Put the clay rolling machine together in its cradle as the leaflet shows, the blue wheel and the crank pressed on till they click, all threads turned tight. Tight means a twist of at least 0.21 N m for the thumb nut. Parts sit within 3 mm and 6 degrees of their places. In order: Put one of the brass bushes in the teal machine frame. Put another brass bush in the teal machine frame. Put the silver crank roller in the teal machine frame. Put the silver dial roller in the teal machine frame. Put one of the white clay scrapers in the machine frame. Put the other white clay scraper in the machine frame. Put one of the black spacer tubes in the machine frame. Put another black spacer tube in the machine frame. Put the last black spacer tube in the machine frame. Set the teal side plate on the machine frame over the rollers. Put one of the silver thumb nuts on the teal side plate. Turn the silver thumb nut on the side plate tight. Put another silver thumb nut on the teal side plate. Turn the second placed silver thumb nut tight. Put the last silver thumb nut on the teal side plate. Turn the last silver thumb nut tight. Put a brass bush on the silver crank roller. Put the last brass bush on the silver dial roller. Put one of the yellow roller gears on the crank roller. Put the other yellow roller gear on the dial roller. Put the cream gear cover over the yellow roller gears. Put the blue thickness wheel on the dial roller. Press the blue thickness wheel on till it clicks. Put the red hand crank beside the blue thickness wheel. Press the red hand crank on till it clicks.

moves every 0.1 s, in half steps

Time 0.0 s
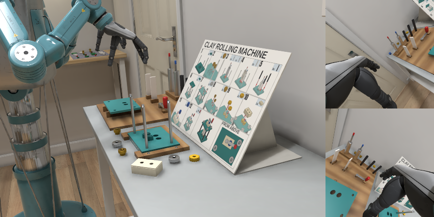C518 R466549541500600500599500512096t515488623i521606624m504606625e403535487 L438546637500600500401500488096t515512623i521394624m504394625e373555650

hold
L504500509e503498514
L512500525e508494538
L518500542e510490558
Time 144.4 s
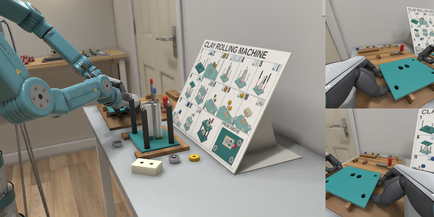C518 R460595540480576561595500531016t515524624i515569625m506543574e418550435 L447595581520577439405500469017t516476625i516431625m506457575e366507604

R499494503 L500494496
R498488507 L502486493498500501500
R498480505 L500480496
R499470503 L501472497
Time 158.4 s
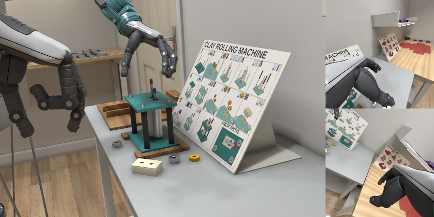C518 R461536347500600500600500506024t515519625i515574625m506543574e375505311 L486540443484579441403499525085t515502625i523404626m507400625e450478545

L497514570522524485500t500489500i500510500m500512500
L491514570522524485500t500487500i500511500m500512500e471472530
L480516565524526484500t500488500i500511500m500512500e468488534
L470516561525526486500t500496500i500505500m500512500e462502540
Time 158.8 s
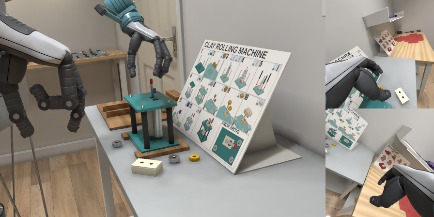C518 R461536347500600500600500506024t515519625i515574625m506543574e375505311 L484544461485590460411505545050t515485625i523421626m507417625e444473553

L461514556525526486500t500498500i500505500m500505500e459514539
L454512548524526484500t500502500i500501500e459518537
L446514542524526484500t501496499i500504499m500501499e456524536
L440516538524526484500t500499500i500502500m500503500e455526534
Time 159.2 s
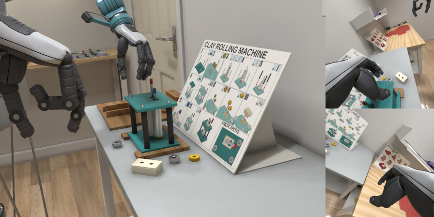C518 R461536347500600500600500506024t515519625i515574625m506543574e375505311 L474547472490597479421505561044t515483624i523425625m507423625e434477561

L441522536524526484500t500496500i500503500m500502500e461526526
L443530530523526487500t501490498i500506499m500505499
L450546526519520488500t500499500i500499500m500501500
L457566523514514492500
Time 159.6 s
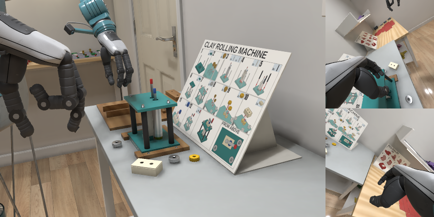C518 R461536347500600500600500506024t515519625i515574625m506543574e375504311 L463554480499600496434502575033t516476623i523429625m506427625e427482566

L470586518507508497500m500498501
L485600510
L493600503
L497592499
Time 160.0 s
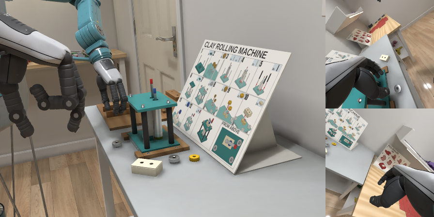C518 R461536347500600500600500506024t515519625i515574625m506543574e375504311 L458574483500600500437500577039t515480624i523426625m506426625e430489563

L500570500
L500548500
L500524500
L500508500
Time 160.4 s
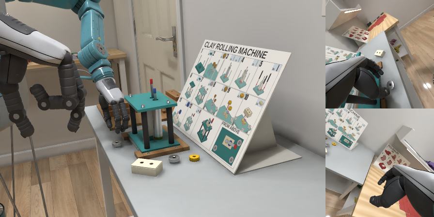C518 R461536347500600500600500506024t515519625i515574625m506543574e375504311 L458585483500600500437500577039t515480624i523426626m506426625e432496561

hold
hold
hold
L500518500
L500534500
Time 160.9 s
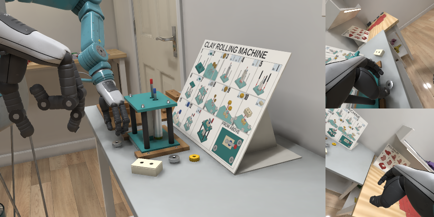C518 R461536347500600500600500506024t515519625i515574625m506543574e375504311 L458587482500600500437500577039t515480624i523426626m506426625e433497560

L500540500
L500538500
L500534500
L500528500
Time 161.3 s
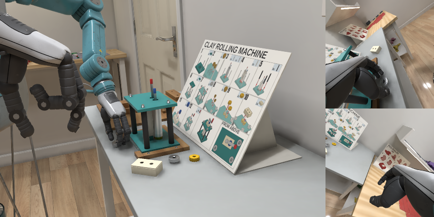C518 R461536347500600500600500506024t515519625i515574625m506543574e375504311 L458596482500600500437500577040t515480624i523426626m506426625e434502558

L498516501
hold
L500500500
hold
Lt500497500i500503500m500503500
Lt500495500i500505500m500505500
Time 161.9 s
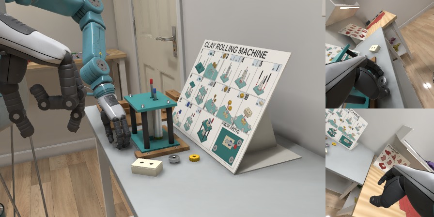C518 R461536347500600500600500506024t515519625i515574625m506543574e375504311 L458597482500600500437500577039t515480624i523426626m506426625e434503557

Lt500495500i500505500m500505500
Lt500496500i500505500m500505500
Lt500496500i500505500m500505500
Lt500496500i500505500m500505500
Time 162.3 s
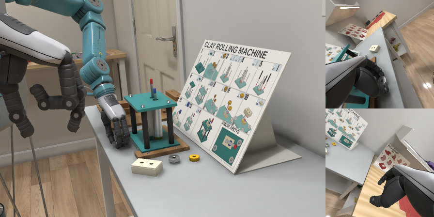C518 R461536347500600500600500506024t515519625i515574625m506543574e375504311 L458597482500600500437500577026t515474624i523433626m506433626e434503557

Lt500496500i500506500m500506500
Lt499500500i500501500m500501500
Lt500494498i500502499m500502498
Lt501487496i499504498m500505497
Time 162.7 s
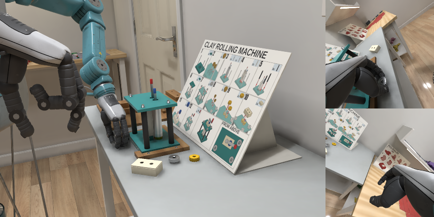C518 R461536347500600500600500506024t515519625i515574625m506543574e375504311 L458597482500600500437500577023t515474624i524436626m507435626e434503557

L500496500t502483495i499507498m499507497
L500478500t501485496i499507498
L502456499m500508497
L502430499i499508498m500508497
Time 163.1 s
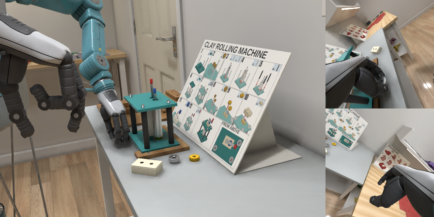C518 R461536347500600500600500506024t515519625i515574625m506543574e375504311 L458594483500600500437500577020t515471624i524436625m506435625e433500559

L500410500
L500398500e481442524
L504394500502500499500e479444523
L516396496e483450517
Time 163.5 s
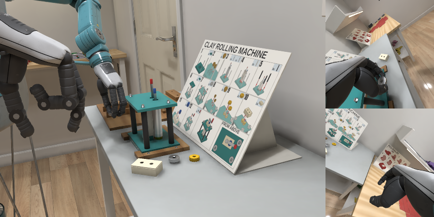C518 R461536347500600500600500506024t515519625i515574625m506543574e375505311 L458574483500600500437500577020t515471624i524436625m506435625e429489564

L525404493500498500500
L531430490498486501500
L531460490500472500500
L529480491500464500500
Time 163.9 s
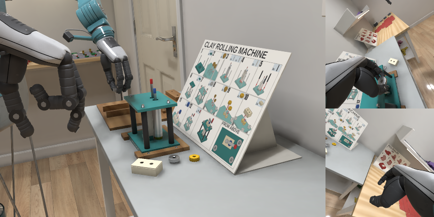C518 R461536347500600500600500506024t515519625i515574625m506543574e375505311 L464556481500600500429500570020t515471624i524436625m506435625e429483565

L525486493500462500500
L526490494500462500500
L529492493500462500500
L531494492500462500500
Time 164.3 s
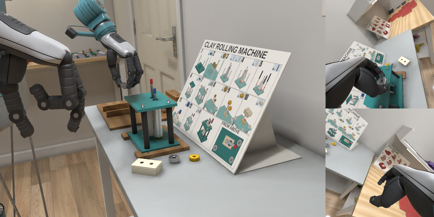C518 R461536347500600500600500506024t515519625i515574625m506543574e375505311 L469554480500600500414500550020t515471624i524436625m506435625e435484560

L531496490500464500500
L532500490500464500500e541498463
L535502491502462499500
L537502490502462499500
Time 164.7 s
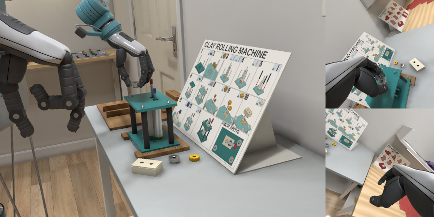C518 R461536347500600500600500506024t515519625i515574625m506543574e375505311 L476553478500600500403500525020t515471624i524436625m506435625e444484553

L537502490500464500500
L537502490500464500500t503486496
L537504490500462500500
L537504490500462500500
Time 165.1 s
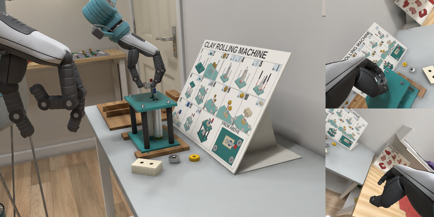C518 R461536347500600500600500506024t515519625i515574625m506543574e375505311 L485554475500600500400500497020t516471624i524436625m506435625e451486544

L537504490502464499500e530502454
L537502490501464497500e528502451
L535502491499464498500e523508455
L529504493500466500500e519508461
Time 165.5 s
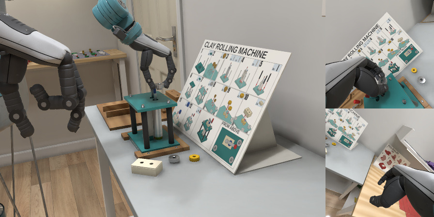C518 R461536347500600500600500506024t515519625i515574625m506543574e375505311 L494554473500600500406500466020t516471624i524436625m506436625e457487534

L522506496500470500500
L518512495500480500500
L514520497
L507516497500498500500
